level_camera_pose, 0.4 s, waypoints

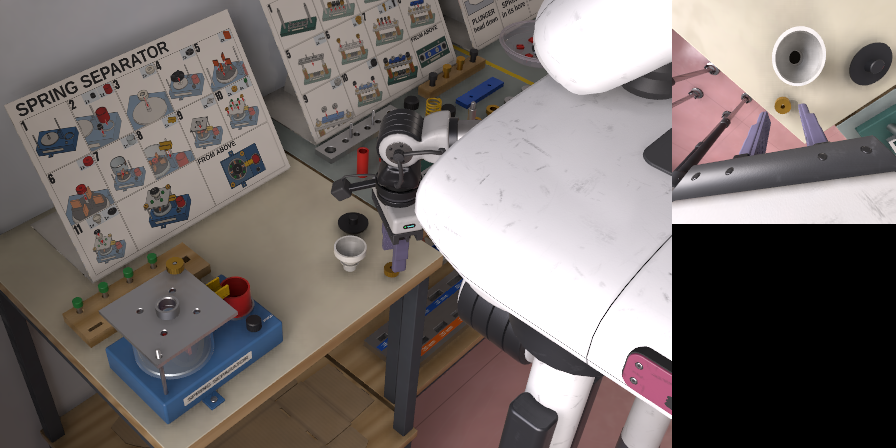R 96 944 988, 0 100 1, -25 -1 97, 41. Base. Camera 989, 0 67 75, 100 0 0
R524736497500600501475499597041 B500500500

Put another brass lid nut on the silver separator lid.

R524743496500600500475500597036
